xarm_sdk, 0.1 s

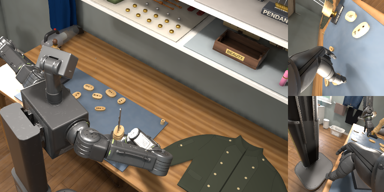R 273 -115 109, -41 -13 -90, -30 95 0, 43, tips 12 1 104, 13 77 105, 6 37 62, -8 34 55, -18 33 50. L 315 386 78, 30 22 -93, -58 81 0, 42, tips 12 -2 105, 13 -76 105, 5 -37 62, -8 -33 55, -18 -33 49. Base. Camera -405 -925 1596, 52 49 -70, 76 -64 11
right.set_servo_cartesian([272.6, -115.4, 108.9, 179.9, -25.4, -162.7])
right.set_gripper_position(455)
right.move_thumb(12.3, 1.1, 104.3)
right.move_index(12.8, 76.9, 105.3)
right.move_middle(5.5, 36.9, 61.8)
right.move_ring(-8.0, 34.0, 55.3)
right.move_little(-18.0, 33.1, 50.2)
left.set_servo_cartesian([314.8, 386.1, 78.3, -179.9, 21.8, -144.2])
left.set_gripper_position(445)
left.move_thumb(12.2, -1.6, 104.7)
left.move_index(13.0, -76.1, 105.3)
left.move_middle(5.1, -36.7, 62.0)
left.move_ring(-8.4, -33.4, 55.2)
left.move_little(-17.7, -33.4, 49.5)
base.move(0.0, 0.0, 0.0)

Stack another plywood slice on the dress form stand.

right.set_servo_cartesian([273.0, -114.3, 108.9, 180.0, -25.4, -162.7])
right.set_gripper_position(454)
right.move_thumb(12.1, 1.1, 104.3)
right.move_middle(5.5, 37.0, 61.6)
right.move_little(-17.9, 33.2, 49.5)
left.set_servo_cartesian([314.9, 387.4, 77.5, -179.9, 21.8, -144.2])
left.set_gripper_position(443)
left.move_thumb(12.1, -1.7, 104.7)
left.move_index(13.0, -76.2, 105.3)
left.move_middle(5.2, -36.8, 61.8)
left.move_little(-17.4, -33.4, 49.6)
base.move(-15.1, 54.8, -6.0)
